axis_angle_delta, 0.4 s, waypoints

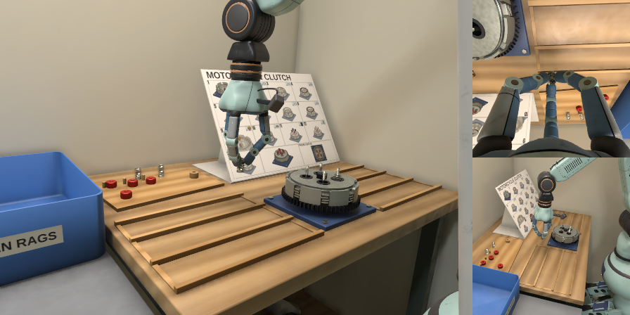R 359 165 98, 1 1 -100, 39 92 1, 11, tips 0 -13 146, 13 7 146, -11 6 146. Base. Camera -197 486 258, 85 -47 -24, -48 -88 4

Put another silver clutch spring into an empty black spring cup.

position: -8.0 -10.0 2.3; rotation: -0.03 0.03 1.00 11.8; gripper: 0.0; thumb: 0.0 0.4 -0.1; index: -0.4 -0.3 -0.2; middle: 0.4 -0.3 -0.2
base: 0.0 0.0 0.0
